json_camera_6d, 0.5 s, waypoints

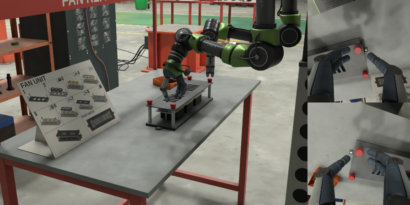R 281 -151 1986, 2 95 32, -14 32 -94, 41, tips 0 -29 145, 12 28 146, -12 28 146. L 78 -25 1624, 1 95 32, -75 22 -63, 41, tips 0 30 146, 12 -28 146, -12 -28 146. Base. Camera 647, -1 -95 -32
{"right": {"position": [0.281, -0.151, 1.986], "rotation": [0.990, 0.029, -0.139, -0.141, 0.319, -0.937], "gripper": 0.041, "thumb": [0.000, -0.029, 0.145], "index": [0.012, 0.028, 0.146], "middle": [-0.012, 0.028, 0.146]}, "left": {"position": [0.078, -0.025, 1.624], "rotation": [0.666, 0.230, -0.709, -0.746, 0.224, -0.628], "gripper": 0.041, "thumb": [0.000, 0.030, 0.146], "index": [0.012, -0.028, 0.146], "middle": [-0.012, -0.028, 0.146]}, "base": [0.000, 0.000, 0.000]}

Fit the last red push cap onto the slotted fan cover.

{"right": {"position": [0.281, -0.189, 2.049], "rotation": [0.995, 0.015, -0.096, -0.096, 0.325, -0.941], "gripper": 0.061, "thumb": [0.000, -0.039, 0.145], "index": [0.012, 0.038, 0.146], "middle": [-0.012, 0.038, 0.146]}, "left": {"position": [0.017, -0.026, 1.582], "rotation": [0.637, 0.237, -0.734, -0.771, 0.217, -0.599], "gripper": 0.060, "thumb": [0.000, 0.039, 0.146], "index": [0.012, -0.038, 0.146], "middle": [-0.012, -0.038, 0.146]}, "base": [0.000, 0.000, 0.000]}
